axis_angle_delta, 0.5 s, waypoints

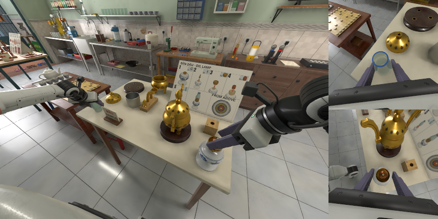R 421 -83 160, 23 38 -90, 86 -52 0, 67. L 558 625 41, 52 29 -80, 48 -88 0, 58. Base. Camera 151 26 490, 72 23 -65, 30 -95 0

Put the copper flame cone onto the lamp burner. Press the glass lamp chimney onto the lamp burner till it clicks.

right position: 0.0 0.0 0.0; rotation: 0.82 -0.58 0.00 1.2; gripper: 11.0
left position: 0.0 0.0 0.9; rotation: 0.34 -0.94 -0.05 0.5; gripper: 4.7
base: 0.0 0.0 0.0
